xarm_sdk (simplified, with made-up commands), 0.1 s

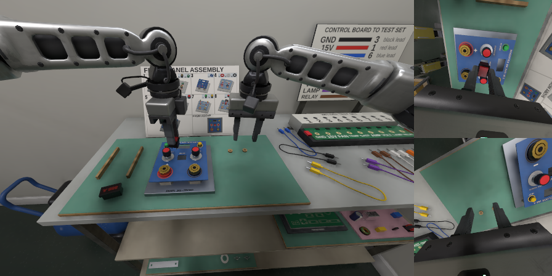R 450 -131 134, 0 -1 -100, 15 99 -1, 44. L 441 78 146, 0 1 -100, 99 -14 0, 24. Base. Camera 127 -4 375, 80 -3 -60, -4 -100 0
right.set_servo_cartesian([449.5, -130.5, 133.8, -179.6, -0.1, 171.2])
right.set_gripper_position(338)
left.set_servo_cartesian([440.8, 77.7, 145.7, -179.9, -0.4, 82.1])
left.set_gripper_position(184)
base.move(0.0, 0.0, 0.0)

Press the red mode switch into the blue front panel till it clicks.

right.set_servo_cartesian([449.6, -130.2, 134.0, -179.6, -0.1, 171.2])
left.set_servo_cartesian([445.9, 63.9, 131.2, -179.8, -0.1, 89.7])
left.set_gripper_position(113)
